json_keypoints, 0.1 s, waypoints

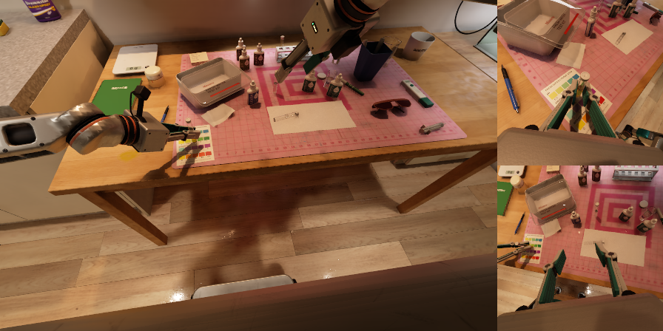R 614 -178 226, 49 19 -85, 35 -94 -1, 70. L 620 102 49, 49 -59 -64, -77 -64 0, 12. Camera 178 -9 502, 55 -7 -83, -13 -99 0
{"right": {"points": [555.7, -201.0, 328.6, 598.8, -136.3, 226.8, 629.8, -220.4, 225.9]}, "left": {"points": [561.1, 173.2, 125.4, 607.6, 91.9, 48.7, 632.5, 112.5, 48.7]}}

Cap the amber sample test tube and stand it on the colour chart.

{"right": {"points": [555.8, -201.1, 329.2, 598.7, -136.5, 227.2, 629.5, -220.7, 226.2]}, "left": {"points": [560.7, 172.9, 119.9, 611.9, 95.5, 43.1, 627.6, 108.5, 43.1]}}
